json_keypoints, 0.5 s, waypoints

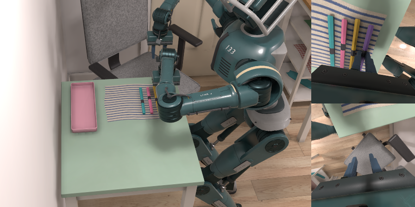R 349 -257 68, 0 0 -100, 100 6 0, 36. L 337 -27 30, 0 1 -100, -100 -6 0, 13. Base. Camera 533 1356 1290, -8 -72 -68, -100 6 6
{"right": {"points": [349.5, -256.4, 188.1, 321.5, -258.5, 68.1, 377.2, -254.9, 68.1]}, "left": {"points": [336.9, -28.5, 149.5, 320.9, -28.3, 29.5, 353.9, -26.4, 29.6]}, "base": [0.0, 0.0, 0.000]}

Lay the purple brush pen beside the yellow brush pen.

{"right": {"points": [349.7, -256.4, 188.2, 321.8, -258.4, 68.2, 377.5, -254.8, 68.2]}, "left": {"points": [336.9, -28.4, 133.5, 323.8, -28.2, 13.5, 351.0, -26.3, 13.6]}, "base": [-0.2, -0.2, 0.000]}
